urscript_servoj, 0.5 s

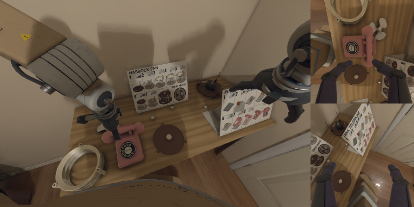R joints 155 18 -114 137 -77 28 -31, 323 -271 1220, 37 -37 -85, -71 -71 0, 126, tips 0 -74 146, 0 74 147. L joints 120 16 -109 136 -71 7 51, 290 177 1058, 14 8 -99, 90 40 16, 48, tips 0 33 146, 0 -32 146. Torso joints 595. Base. Camera 93 7 1460, 64 6 -77, 9 -100 0
servoj([2.7032, 0.3070, -1.9821, 2.3967, -1.3453, 0.4883, -0.5400]) # right
rq_move(0) # right
set_thumb([0.000, -0.074, 0.146]) # right
set_index([0.000, 0.074, 0.147]) # right
servoj([2.0929, 0.2756, -1.9042, 2.3715, -1.2320, 0.1258, 0.8887]) # left
rq_move(157) # left
set_thumb([0.000, 0.033, 0.146]) # left
set_index([0.000, -0.032, 0.146]) # left
set_torso([0.595])
set_base([0.000, 0.000, 0.0000])

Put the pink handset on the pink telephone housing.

halt
